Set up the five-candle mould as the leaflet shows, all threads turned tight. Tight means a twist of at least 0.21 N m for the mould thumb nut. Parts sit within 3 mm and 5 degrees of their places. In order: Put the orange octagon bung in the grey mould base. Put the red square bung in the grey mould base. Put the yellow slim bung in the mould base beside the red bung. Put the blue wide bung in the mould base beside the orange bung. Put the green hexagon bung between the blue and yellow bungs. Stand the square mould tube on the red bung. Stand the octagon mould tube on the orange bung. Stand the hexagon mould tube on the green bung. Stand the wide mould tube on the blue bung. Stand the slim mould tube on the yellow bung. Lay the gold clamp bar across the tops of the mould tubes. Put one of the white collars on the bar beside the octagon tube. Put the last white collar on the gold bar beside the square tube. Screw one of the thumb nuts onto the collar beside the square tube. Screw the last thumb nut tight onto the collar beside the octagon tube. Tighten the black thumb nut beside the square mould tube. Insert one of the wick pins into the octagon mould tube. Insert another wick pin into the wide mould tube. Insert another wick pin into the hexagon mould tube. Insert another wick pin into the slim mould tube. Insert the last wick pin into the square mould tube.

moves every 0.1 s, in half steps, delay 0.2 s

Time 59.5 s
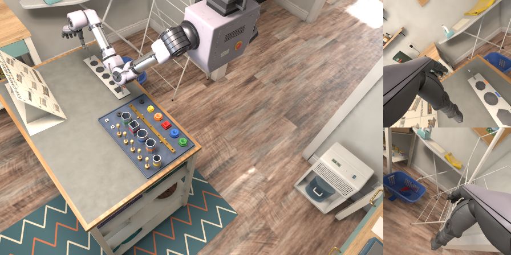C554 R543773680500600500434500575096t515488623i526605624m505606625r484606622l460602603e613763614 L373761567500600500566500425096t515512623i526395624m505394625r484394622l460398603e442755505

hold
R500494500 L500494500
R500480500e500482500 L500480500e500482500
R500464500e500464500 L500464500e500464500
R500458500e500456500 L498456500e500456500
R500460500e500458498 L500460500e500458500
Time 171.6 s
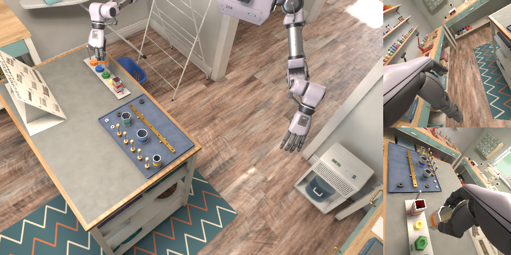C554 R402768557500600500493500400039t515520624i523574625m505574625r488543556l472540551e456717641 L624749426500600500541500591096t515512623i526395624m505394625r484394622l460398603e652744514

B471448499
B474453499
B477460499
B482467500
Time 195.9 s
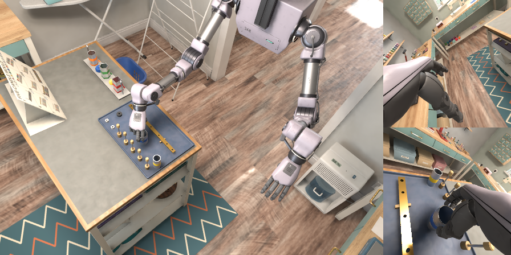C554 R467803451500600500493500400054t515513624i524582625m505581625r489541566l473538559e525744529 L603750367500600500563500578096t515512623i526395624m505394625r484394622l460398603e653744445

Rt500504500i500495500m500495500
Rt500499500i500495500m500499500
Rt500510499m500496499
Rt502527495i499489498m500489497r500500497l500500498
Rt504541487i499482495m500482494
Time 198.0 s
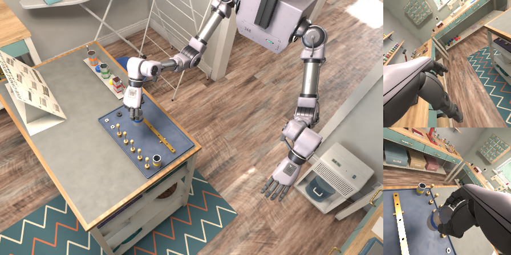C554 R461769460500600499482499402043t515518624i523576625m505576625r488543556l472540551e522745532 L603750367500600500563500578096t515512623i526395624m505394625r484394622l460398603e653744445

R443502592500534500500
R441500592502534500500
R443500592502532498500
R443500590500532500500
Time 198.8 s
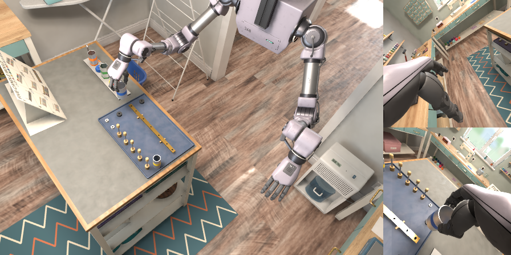C554 R437768500501600499437500422043t514518624i523576625m505576625r488543556l472540551e510750565 L603750367500600500563500578096t515512623i526395624m505394625r484394622l460398603e653744445

R445500590502532500500
R443500590500532502500t506542485
R443500590500532502500
R445500590500532500500
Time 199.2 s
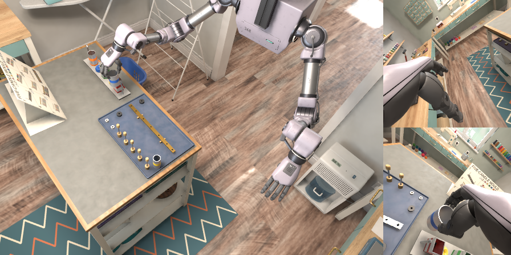C554 R424768520501600500419500441043t514518624i523576625m505576625r488543556l472540551e504746581 L603750367500600500563500578096t515512623i526395624m505394625r484394622l460398603e653744445

R445500588500534500500
R443500590502534500500
R443500590502532500500
R445500590500532502500
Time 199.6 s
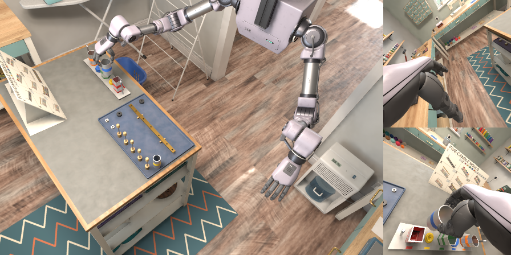C554 R411769540500600499407500463043t515518624i523576625m505576625r488543556l472540551e500739594 L603750367500600500563500578096t515512623i526395624m505394625r484394622l460398603e653744445

R445500590500534502500
R445502590502534500500
R445502588502532500500
R454526572500526502500
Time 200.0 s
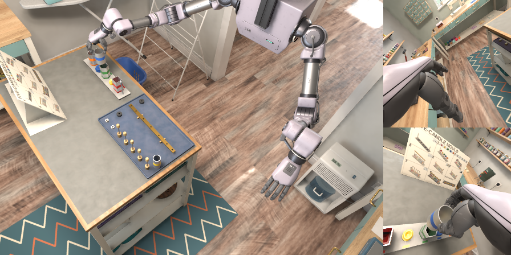C554 R399769560500600499401500488043t515518624i523576625m505576625r488543556l472540551e497733599 L603750367500600500563500578096t515512623i526395624m505394625r484394622l460398603e653744445

R468564549500518502500
R485590523502510500500
R496594504
R500582498
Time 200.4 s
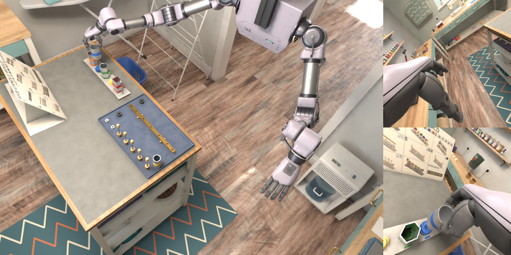C554 R390778575501600499400501506043t515518624i523576625m505576625r488543556l472540551e494731595 L603750367500600500563500578096t515512623i526395624m505394625r484394622l460398603e653744445

R502558496
R500534496
R500520496
R500508498
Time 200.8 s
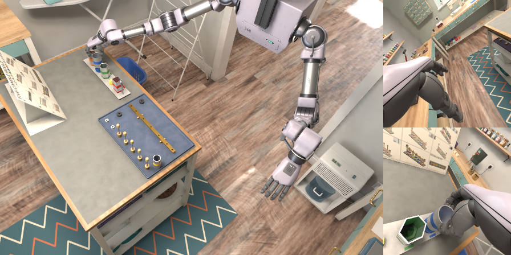C554 R390793575501600500400501506043t515518624i523576625m505576625r488543556l472540551e494734586 L603750367500600500563500578096t515512623i526395624m505394625r484394622l460398603e653744445

R500502498
hold
R500500500
hold
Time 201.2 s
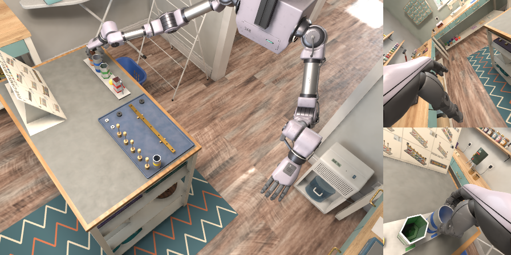C554 R390795575500600500400500506043t515518624i523576625m505576625r488543556l472540551e494734584 L603750367500600500563500578096t515512623i526395624m505394625r484394622l460398603e653744445

R502502500
R504506500502500500500
R502510500504500500500
R500512500
R500512500
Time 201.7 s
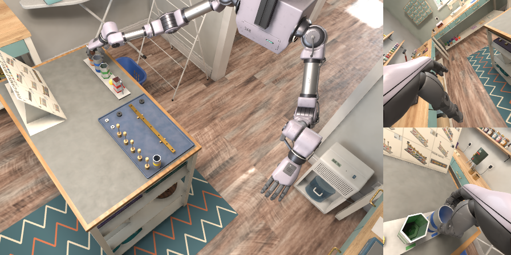C554 R390797575500600502400500506043t515518624i523576625m505576625r488543556l472540551e494734583 L603750367500600500563500578096t515512623i526395624m505394625r484394622l460398603e653744445

R500514502
R500514500
R500514498
R502512498
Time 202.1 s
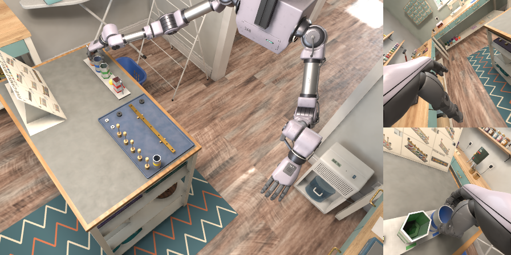C554 R390799575500600502400500506043t515518624i523576625m505576625r488543556l472540551e494734581 L603750367500600500563500578096t515512623i526395624m505394625r484394622l460398603e653744445

R504512500
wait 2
R504506500t503531491i499485497m500485495
R504500500t501509499i500496500m500495499
R504500500t500499500i500501500m500500501
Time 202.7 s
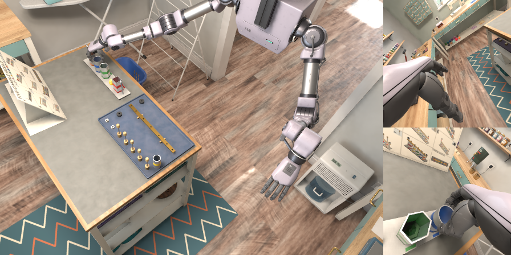C554 R390800575500600502400500506042t515518624i523575625m505575625r488543556l472540551e494733580 L603750367500600500563500578096t515512623i526395624m505394625r484394622l460398603e653744445

R502500500m500501500
Rt500500499
Ri500501500
Rt500498500i500503500m500503500
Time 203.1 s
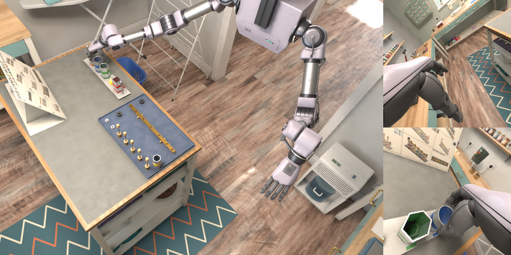C554 R390799575500600502400500506047t515515625i523577625m505577626r488543556l472540551e494734581 L603750367500600500563500578096t515512623i526395624m505394625r484394622l460398603e653744445

Rt500493500i501507500m500507500r500499503l500499503
Rt500491500i501509500m500510500r500497506l500499504
Rt500495500i501506500m500506500r500498507l500499504
R500490500t500499500i500501500m500501500r500499506l500499505
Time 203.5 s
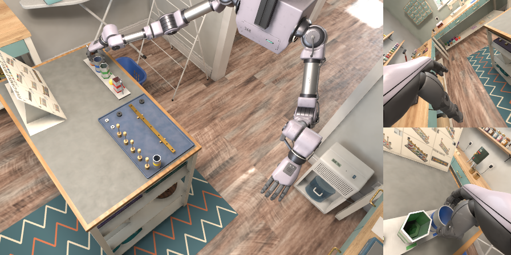C554 R390800575500600502400500506057t515511624i524582625m505583625r488542557l472539552e494734581 L603750367500600500563500578096t515512623i526395624m505394625r484394622l460398603e653744445

R500468500t500502500m500498500r500500504
R502442498500498500500r500500503l500499503
R510422488500494500500
R523426471500486500500t500504500i500498500m500497500l500500501
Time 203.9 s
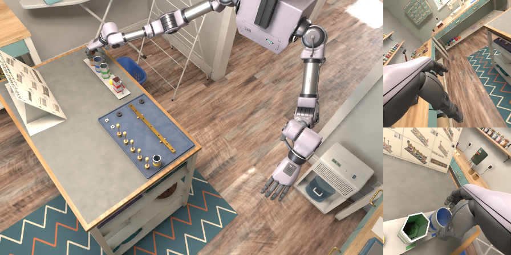C554 R390795575500600502400500506062t515508624i524585625m505585625r489540565l473538558e495734583 L603750367500600500563500578096t515512623i526395624m505394625r484394622l460398603e653744445

R540456449500474500500t500506500i500495500m500495500l500500501
R552484432498464498500m500495500
R556498428498462498500t500500501i500499500m500499500
R556500426498462498500t500507500i500497500m500496499r500500499l500500499
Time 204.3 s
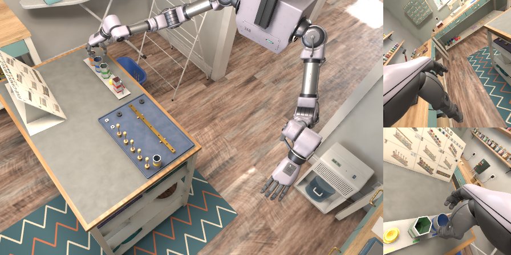C554 R398782565499600502401500488052t515514624i524581625m505581625r489540566l473538560e499736598 L604750367500600500563500578096t515512623i526395624m505394625r484394622l460398603e653744445

R556502428498464498500t499500500i500499500m500499500r500499500l500500499
R556502428500464498500t500503500i500498500m500498500
R556502428500462498500t500499500r500500501l500500501
R554500426498462498500
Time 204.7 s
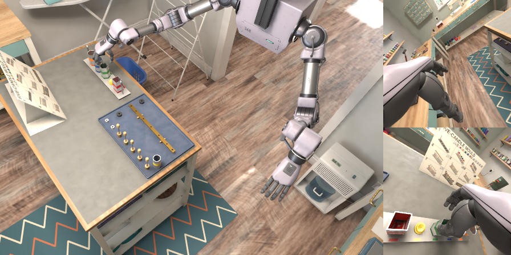C554 R409782551499600502407500464048t515516624i523579625m505579625r489540566l473538559e502738601 L603750367500600500563500578096t515512623i526395624m505394625r484394622l460398603e653744445

R554500428498464498500t500499500
R554500428498464498500
R556500426500462498500
R554500428500464500500
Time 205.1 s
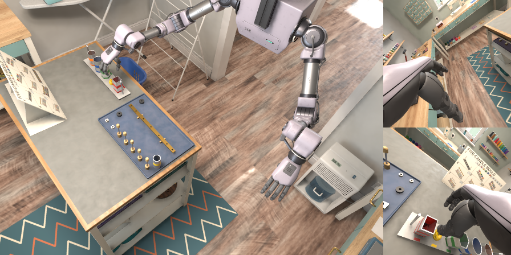C554 R421782535500600501420501440048t515516624i523579625m505578625r489540566l473538560e505743598 L603750367500600500563500578096t515512623i526395624m505394625r484394622l460398603e653744445

R554500428498464500500m500501500
R556500428498464498500
R554500428500464498500
R556500426500464498500
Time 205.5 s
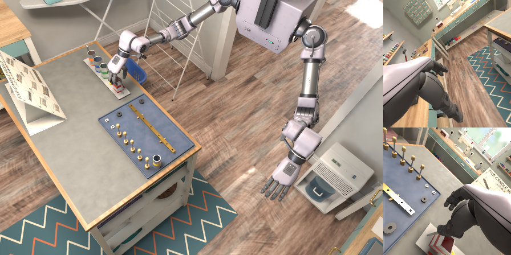C554 R433782519499600501440500420048t515516624i523579625m505578625r489540566l473538560e508748590 L603750367500600500563500578096t515512623i526395624m505394625r484394622l460398603e653744445

R556500428498464498500
R556500426498462500500
R556500428500462500500
R556498428500464500500
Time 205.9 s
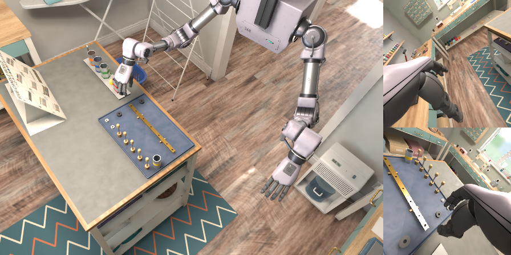C554 R447782501500600500468500405048t515516624i523579625m505579625r489540566l473538560e513753574 L603750367500600500563500578096t515512623i526395624m505394625r484394622l460398603e653744445

R554498428500464498500
R554500428500464498500
R554500428500466500500
R556502428500464500500
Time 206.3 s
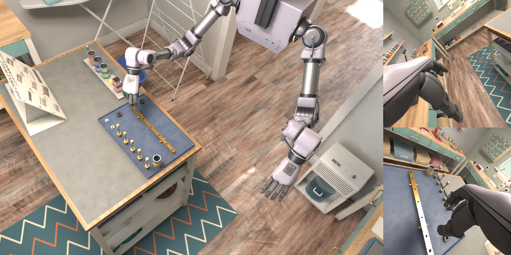C554 R458782487500600500492500400048t515516624i523579625m505579625r489540566l473538560e516754562 L603750367500600500563500578096t515512623i526395624m505394625r484394622l460398603e653744445

R556500428500464500500
R554498428500464500500
R556500428500464500500
R550500434500466500500
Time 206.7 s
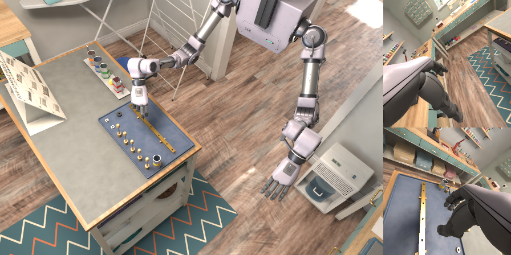C554 R470782471499600500520500402048t515516624i523579625m505579625r489540566l473538560e521752546 L603750367500600500563500578096t515512623i526395624m505394625r484394622l460398603e653744445

R544500444500472500500
R531498459498480500500
R515498479498490500500
hold
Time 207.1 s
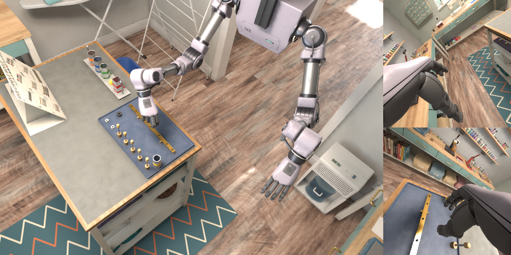C554 R481782457499600500542500409048t515516624i523579625m505579625r489540566l473538560e525747532 L603750367500600500563500578096t515512623i526395624m505394625r484394622l460398603e653744445

hold
hold
B501501500
B508508500
B519520500
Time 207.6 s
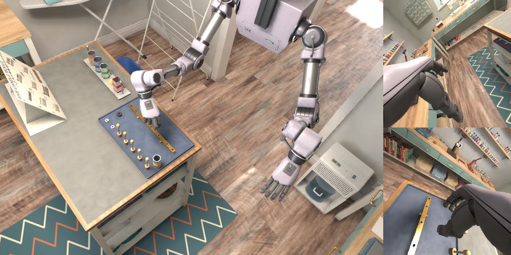C554 R481782455499600499545500410048t515516624i523579625m505579625r489540566l473538560e526746530 L603750367500600500563500578096t515512623i526395624m505394625r484394622l460398603e653744445

B529530500
B535537500
R500500500 B537540499
B536539499
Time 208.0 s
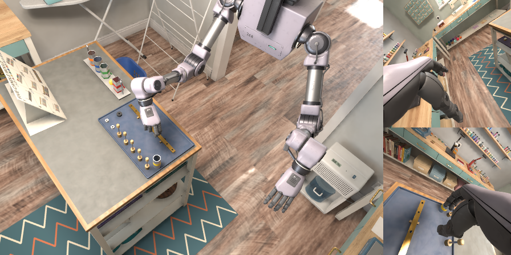C554 R483782442499600499545500410048t515516624i523579625m505579625r489540566l473538560e527746519 L605750354500600500563500578096t515512623i526395624m505394625r484394622l460398603e654744434

B532534500
B524525500
B513514500
hold
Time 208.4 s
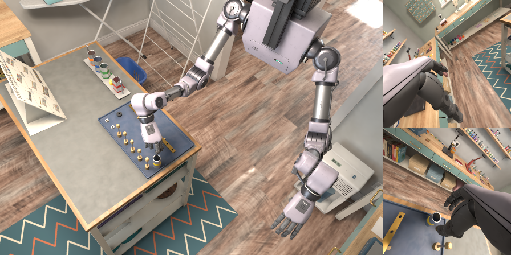C554 R486782420499600499544499410048t515516624i523579625m505579625r489540566l473538560e531746497 L608749332500600500563500578096t515512623i526395624m505394625r484394622l460398603e657744412

hold
hold
hold
hold
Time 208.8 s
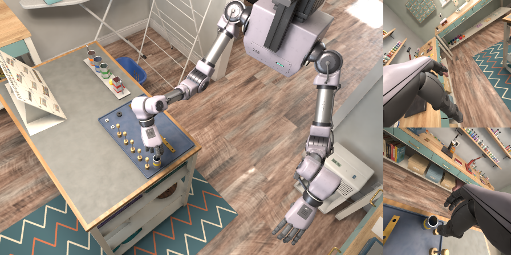C554 R487782418499600500544500410048t515516624i523579625m505579625r489540566l473538560e531746492 L608750329500600500563500578096t515512623i526395624m505394625r484394622l460398603e658744407

hold
R502522498
R504542496
R506548496
R504542496
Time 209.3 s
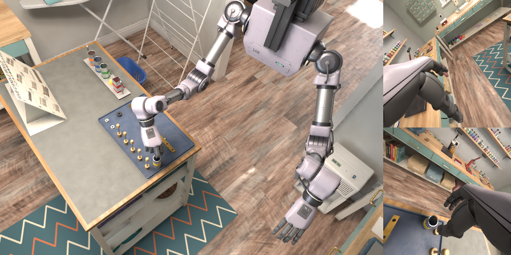C554 R487783418499600499544500410048t515516624i523579625m505579625r489540566l473538560e531746492 L608750329500600500563500578096t515512623i526395624m505394625r484394622l460398603e658744407

R502532498
R502520500
R502512500
R500508500
